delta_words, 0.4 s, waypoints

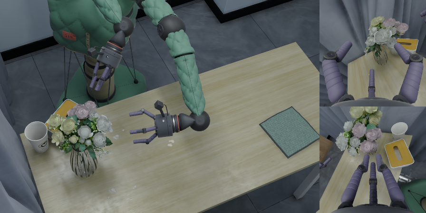R -156 1383 976, -39 56 -73, -91 -12 39, 20. L -20 1383 795, -98 14 -11, -13 -15 98, 102. Camera 1681, 5 84 54, 100 -6 0

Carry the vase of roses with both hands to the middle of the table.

R right 16 down 1 near 14 tipnear 8 cw 8 tipleft 1 L left 23 down 3 near 21 tipaway 1 cw 2
